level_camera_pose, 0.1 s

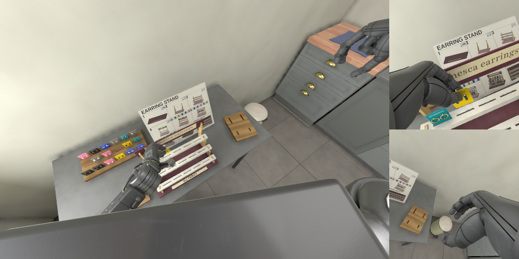R 352 205 294, -1 100 0, -15 0 99, 36, tips 13 15 104, 20 63 105, 5 63 105, -9 34 56, -18 32 50. L -134 578 237, 30 89 34, 53 15 -83, 0, tips 13 -34 105, 20 -44 106, 5 -46 105, -8 -35 48, -18 -34 44. Base. Camera 1576, 0 86 51, 100 0 0
R588551323499600500485500599036t500500500i500500500m500500500r500500500l500500500 L466644309530589534553515417000t500500500i500500500m500500500r500500500l500500500 B500500500

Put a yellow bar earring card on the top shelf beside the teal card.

Rt500499500i500501500l500500499 L466648309529589535553515417000t501492497i499505498m500503499r500501501
